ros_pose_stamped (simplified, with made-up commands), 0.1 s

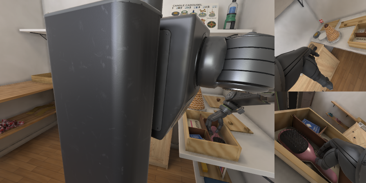R 516 -181 31, -10 -16 -98, -38 92 -11, 11, tips 14 32 101, 17 56 105, 4 54 104, -10 55 102, -23 54 92. L 498 224 280, 0 0 -100, -99 11 0, 61, tips 13 10 103, 13 -89 104, 5 -37 62, -8 -34 55, -18 -33 50. Base. Camera -268 -187 422, 80 53 -27, 56 -83 4
right_pose: {position: {x: 0.5157, y: -0.1808, z: 0.0315}, orientation: {x: 0.188, y: -0.978, z: 0.069, w: 0.064}}
right_gripper: {position: 0.0109}
right_thumb: {thumb_x: 0.0139, thumb_y: 0.0317, thumb_z: 0.1009}
right_index: {index_x: 0.0170, index_y: 0.0564, index_z: 0.1054}
right_middle: {middle_x: 0.0036, middle_y: 0.0541, middle_z: 0.1042}
right_ring: {ring_x: -0.0101, ring_y: 0.0553, ring_z: 0.1017}
right_little: {little_x: -0.0234, little_y: 0.0536, little_z: 0.0919}
left_pose: {position: {x: 0.4979, y: 0.2236, z: 0.2795}, orientation: {x: 0.668, y: -0.744, z: 0.002, w: 0.000}}
left_gripper: {position: 0.0605}
left_thumb: {thumb_x: 0.0128, thumb_y: 0.0102, thumb_z: 0.1034}
left_index: {index_x: 0.0132, index_y: -0.0891, index_z: 0.1038}
left_middle: {middle_x: 0.0050, middle_y: -0.0368, middle_z: 0.0624}
left_ring: {ring_x: -0.0080, ring_y: -0.0335, ring_z: 0.0551}
left_little: {little_x: -0.0181, little_y: -0.0328, little_z: 0.0497}
base: {forward: 0.0000, left: 0.0000, turn_left: 0.000}

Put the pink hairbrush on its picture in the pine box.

right_pose: {position: {x: 0.5151, y: -0.1829, z: 0.0247}, orientation: {x: 0.188, y: -0.978, z: 0.068, w: 0.066}}
right_gripper: {position: 0.0342}
right_thumb: {thumb_x: 0.0129, thumb_y: 0.0132, thumb_z: 0.1050}
right_index: {index_x: 0.0170, index_y: 0.0615, index_z: 0.1053}
right_middle: {middle_x: 0.0036, middle_y: 0.0621, middle_z: 0.1052}
right_ring: {ring_x: -0.0101, ring_y: 0.0607, ring_z: 0.1016}
right_little: {little_x: -0.0235, little_y: 0.0621, little_z: 0.0919}
left_pose: {position: {x: 0.4989, y: 0.2229, z: 0.2795}, orientation: {x: 0.668, y: -0.744, z: 0.001, w: 0.000}}
left_gripper: {position: 0.0600}
left_thumb: {thumb_x: 0.0125, thumb_y: 0.0098, thumb_z: 0.1037}
left_index: {index_x: 0.0133, index_y: -0.0891, index_z: 0.1039}
left_middle: {middle_x: 0.0051, middle_y: -0.0367, middle_z: 0.0617}
left_ring: {ring_x: -0.0080, ring_y: -0.0335, ring_z: 0.0552}
left_little: {little_x: -0.0179, little_y: -0.0329, little_z: 0.0497}
